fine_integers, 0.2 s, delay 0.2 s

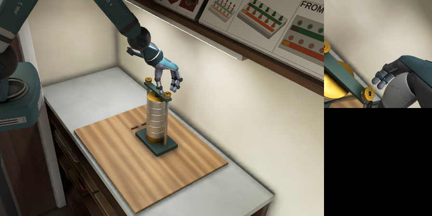R 589 12 309, 0 -18 -98, 97 25 -4, 36, tips 15 22 124, 24 72 125, 7 72 125. Base. Camera 242 -935 928, 27 77 -57, 95 -31 3
58940,1171,30906,18443,23935,-2136,3556,1486,2163,12415,2386,7216,12525,656,7224,12549,0,0,0

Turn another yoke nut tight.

58875,1109,30677,16432,24222,-2680,3213,1487,2268,12415,2386,7317,12525,656,7115,12549,16,1,1
